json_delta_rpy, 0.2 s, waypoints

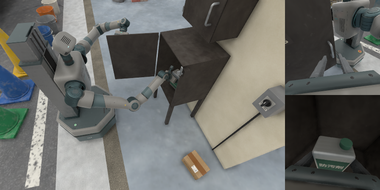R 937 -15 505, 76 30 -57, 37 -93 0, 110. L 409 293 674, -40 -72 -57, -87 48 1, 50. Camera 416 -891 1522, 11 58 -80, 98 -19 1

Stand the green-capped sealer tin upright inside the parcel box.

{"right": {"position": {"x": -1.1, "y": 0.1, "z": -6.2}, "rotation": {"roll": 0.0, "pitch": -0.2, "yaw": 0.0}, "grip": 0.78}, "left": {"position": {"x": -0.4, "y": 0.0, "z": 0.2}}}
